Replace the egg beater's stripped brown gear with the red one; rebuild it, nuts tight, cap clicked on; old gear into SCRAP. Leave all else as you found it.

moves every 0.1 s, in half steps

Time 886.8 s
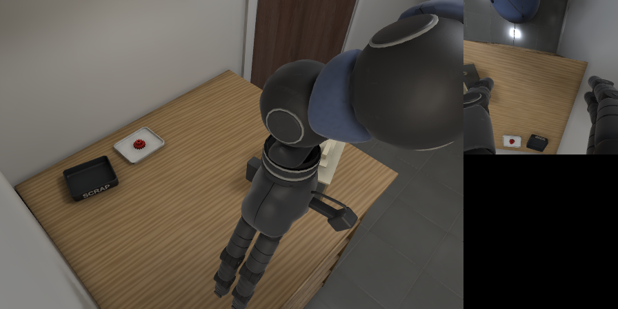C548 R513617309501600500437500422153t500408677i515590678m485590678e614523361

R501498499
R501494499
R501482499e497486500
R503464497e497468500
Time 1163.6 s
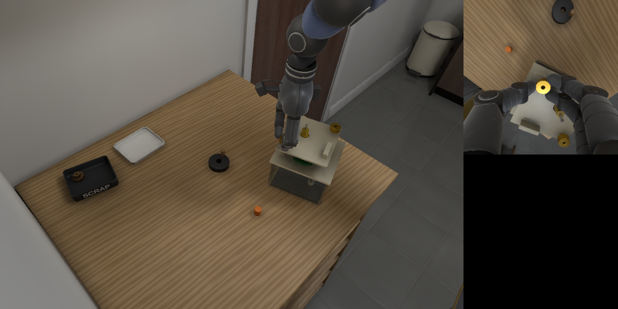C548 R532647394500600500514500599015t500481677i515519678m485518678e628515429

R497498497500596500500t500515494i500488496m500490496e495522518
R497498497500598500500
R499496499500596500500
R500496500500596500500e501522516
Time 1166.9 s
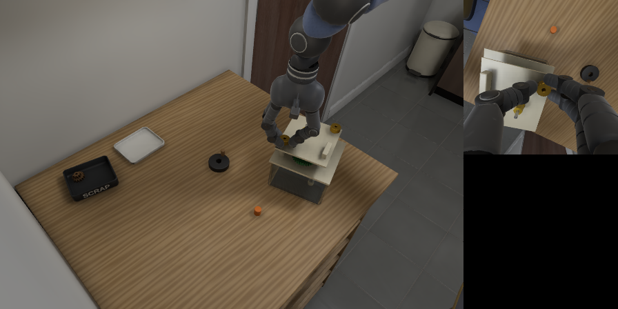C548 R533647394500600500404500527012t500484676i515513676m485523679e627538445

Rt500509496m500486495e500490494
R501496499501500499500t500503499i500499500m500495499e500480489
Rt500499500i500501500m500501500e502474484
Rt500498500i500502500m500502500e505478487
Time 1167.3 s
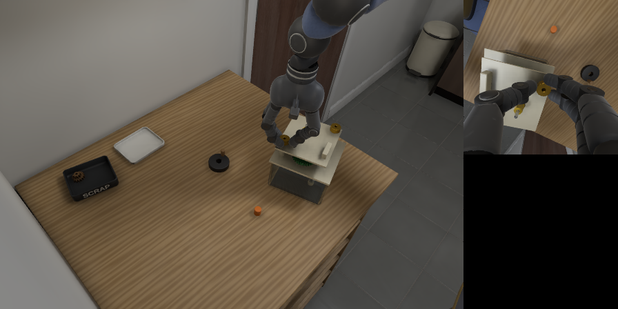C548 R533647394500600500404500527015t500482676i515514677m485524679e627534443

R501486499t500497500i500504500m500503500
R500472500500498500500t500496500i500505500m500504500
R491464503500490500500t500487500i500515500m500511499e508468482
R477464505500480500500t500479500i500523501m500517499e500450465
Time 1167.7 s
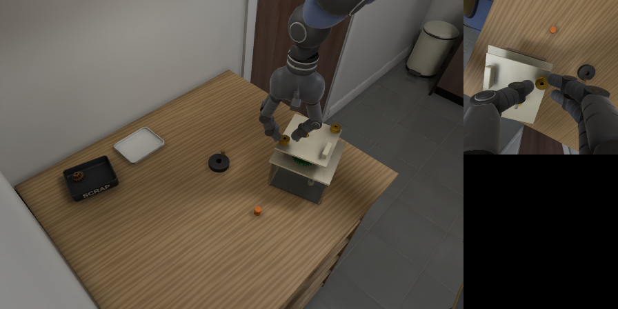C548 R531641395500600500403500522031t500474676i515523677m485531679e628528440

R450472511500460500500t500477500i500524501m500518499e476462465
R427484522500442500500m500511500e453494479
R417496531503430500500m500504500e441508484
R417506531501422501500e440506480
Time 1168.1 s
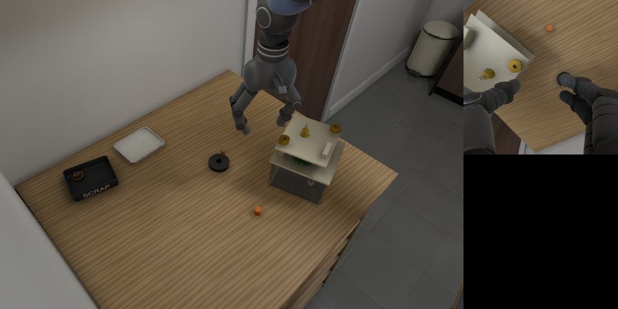C548 R516639401501600500403501477067t500455676i515543678m485545678e619524433

R420516526501416501500i500502500e437502474
R424526525501412501500e437504474
R431542523503410503500e437512477
R440556521503412503500e441518481
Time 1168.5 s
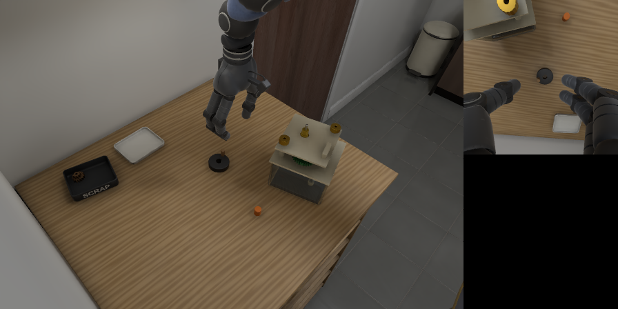C548 R500647407500600500438500422068t500454676i515544678m485544678e605524427

R453572514501414501500e445524486
R463582510501414501500
R476588506501422501500e460558519
R487584504500434503500e472576537
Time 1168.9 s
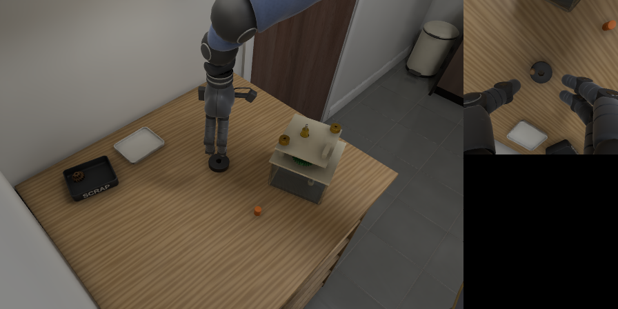C548 R492665409501600500494500400068t500454676i515544678m485544678e594531425

R497568500500456503500e484560529
R500542497501478501500e489544521
R502516496501492501500e495530515
R500502497501498501500e498516510
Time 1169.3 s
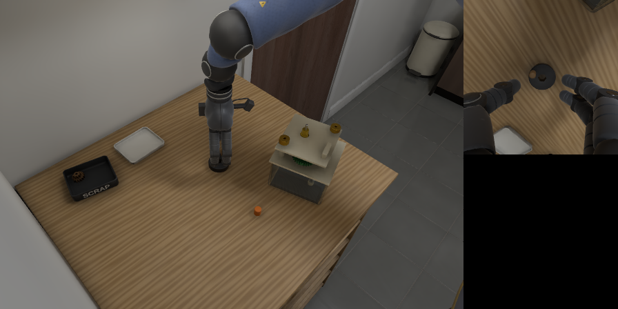C548 R492673410500600500510500401068t500454676i515544678m485544678e591541430

Re498508504
hold
R502500496
R500508494500504500500
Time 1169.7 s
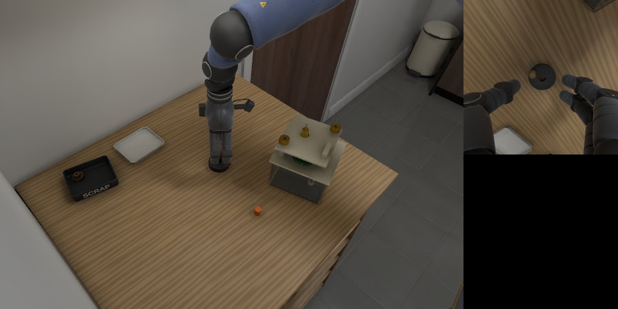C548 R492674410500600500510500400068t500454676i515544678m485544678e592541431

R502518493500506500500
R502532496
R501540499500502500500
R500536497
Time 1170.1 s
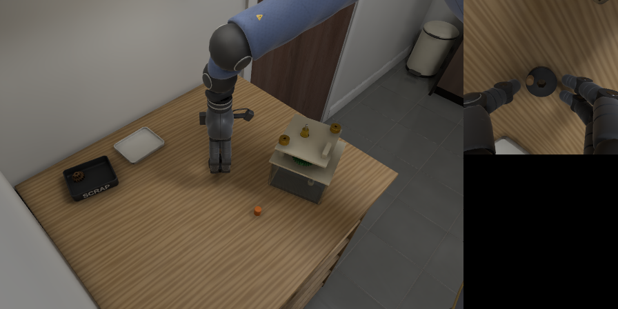C548 R492682409500600500507500400068t500454676i515544678m485544678e590546432

R500526497
R500512497
hold
hold
Rt500502500i500498500m500497499
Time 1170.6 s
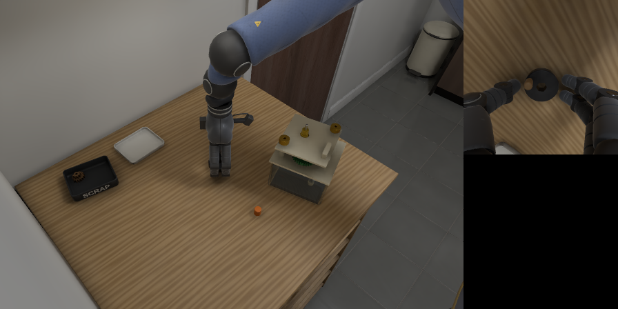C548 R492685409500600500507500400068t500454676i515544678m485544678e589549433

Rt500505500i500495500m500495499
Rm500495500
Rt500505500i500495500m500495500
Rt500505500i500495500m500496500
Rt500505500m500495500
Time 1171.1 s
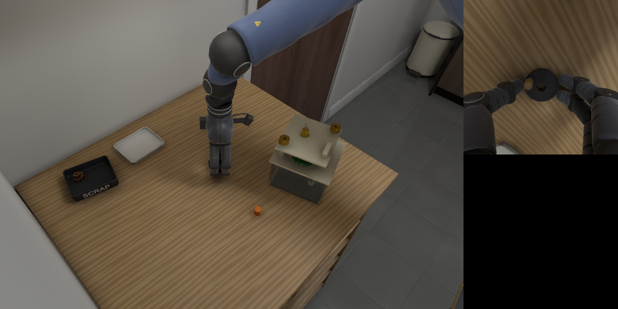C548 R492685409500600500507500400056t500460677i515539678m485538678e589549433

Rt500505500i500495500m500495500
Rt500501500i500499500m500499500
Rt500504499i500497500m500498500
Rt500508498i500495499m500495499
Rt500510498i500494499m500494499
R502488496t500510498i500493499m500493499e499494496
R502476496i500492499
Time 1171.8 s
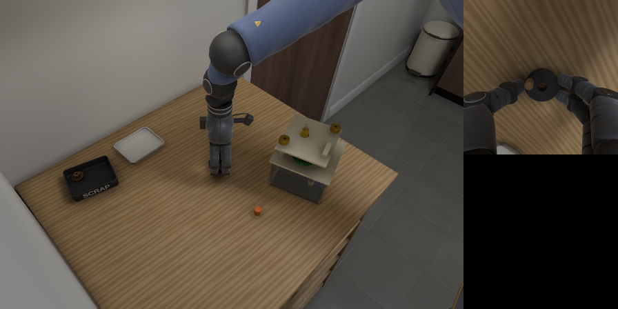C548 R492684409500600500507500400052t500463676i515537678m485537678e589548433

R502454496
R503432497
R510412496500498500500e526452489
R520398495e534442487
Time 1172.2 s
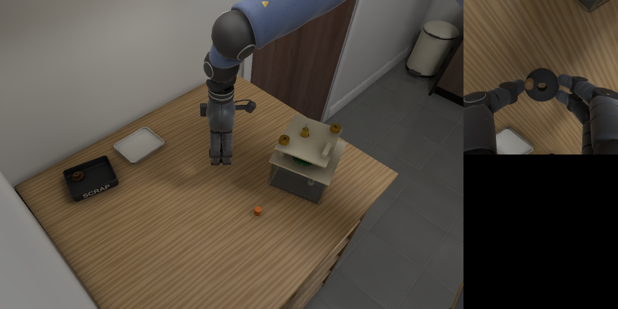C548 R493671409499600500507500400052t500463676i515537678m485537678e593540431

R530394494500498500500e546444490
R538404494500496500500e550450494
R548414493
R557424490500498497500
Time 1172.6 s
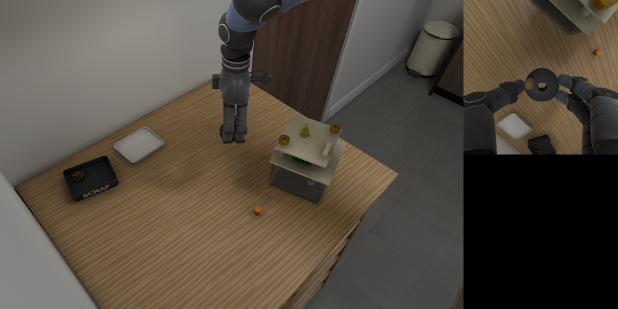C548 R501650408499600500510500400052t500463676i515537678m485537678e606527430

R570436489500498497500
R577446488500496500500e573470508
R587456487
R597466486500498497500
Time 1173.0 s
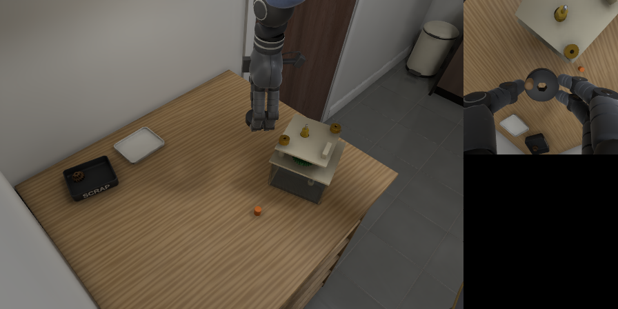C548 R518638406498600500512501401052t500463676i515537678m485537678e623520432

R602478486500498497500
R605488486500496497500e588496521
R594498489e577500518
R572506489e557508517
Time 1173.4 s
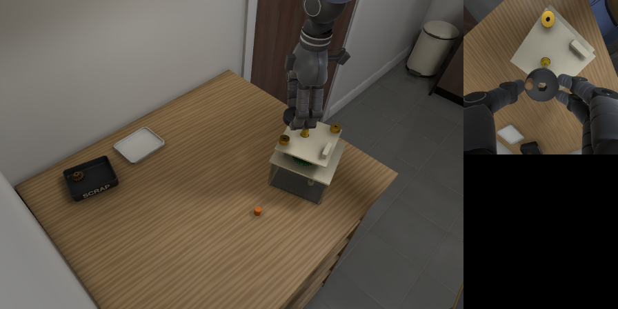C548 R540635404499600501514501401052t500463676i515537678m485537678e643518436

R541516491e531514515
R517524495e507516513
R504528496e495516513
R500524497e493516513
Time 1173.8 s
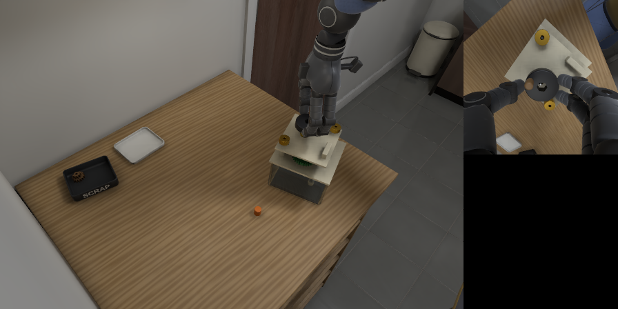C548 R546640403500600500514500401052t500463676i515537678m485537678e645521438

R500512497e497512508
Re503506506
hold
hold
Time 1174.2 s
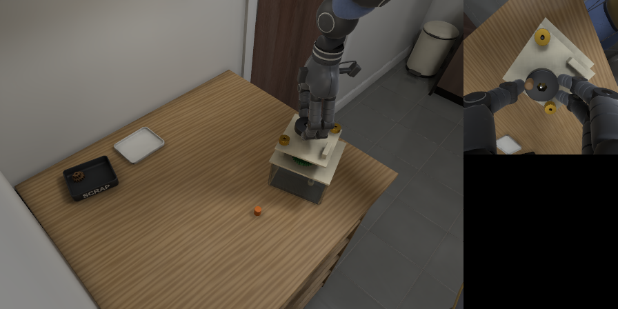C548 R546642403500600500514500401052t500463676i515537678m485537678e645522439

hold
R499500499
R497500500500502500500
R497500500
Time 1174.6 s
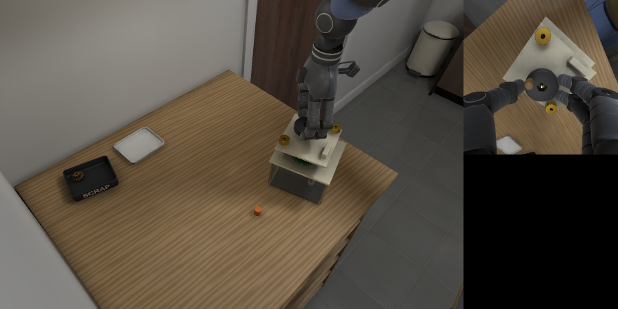C548 R545642404500600500513500401052t500463676i515537678m485537678e645522439

R499502499
R500504497
R500496497
R500496497
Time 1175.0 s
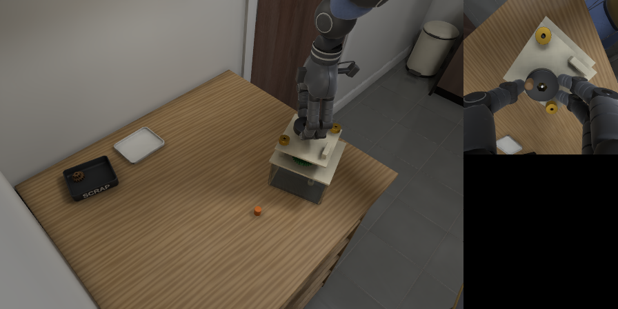C548 R545642404500600500513500401052t500463676i515537678m485537678e644522439

hold
hold
hold
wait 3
R497500497
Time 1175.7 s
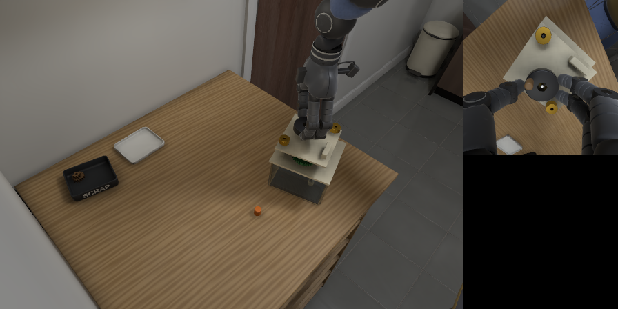C548 R545642404500600500513500401052t500463676i515537678m485537678e644522439

R497500497500496500500
R499498496500492500500
R500500494500498500500
R500500494500508500500
